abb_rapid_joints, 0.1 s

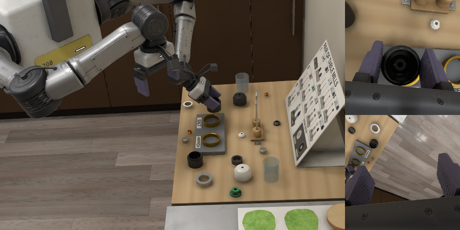R joints 94 8 -72 82 -88 109 -105, 524 34 1364, 0 0 -100, 0 -100 0, 94. L joints -38 74 -25 124 -18 -66 -60, 242 485 947, 54 45 -71, 64 -77 0, 54. Torso joints 538. Base. Camera 1549 -704 2127, -66 49 -57, 66 75 -11
T_ROB_R: MoveAbsJ [94.1,7.8,-72.4,81.7,-88.4,108.5,-105.2], vmax, fine, tool0;
T_ROB_R: g_MoveTo 94.0;
T_ROB_L: MoveAbsJ [-38.4,74.3,-25.1,124.2,-18.2,-66.3,-60.0], vmax, fine, tool0;
T_ROB_L: g_MoveTo 54.3;
Set_torso [538.3];
Set_base [0.0,0.0,0.0];

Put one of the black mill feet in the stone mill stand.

T_ROB_R: MoveAbsJ [94.1,7.8,-72.4,81.6,-88.5,108.5,-105.3], vmax, fine, tool0;
T_ROB_L: MoveAbsJ [-39.1,67.8,-27.1,126.5,-23.5,-70.5,-63.1], vmax, fine, tool0;
T_ROB_L: g_MoveTo 45.0;
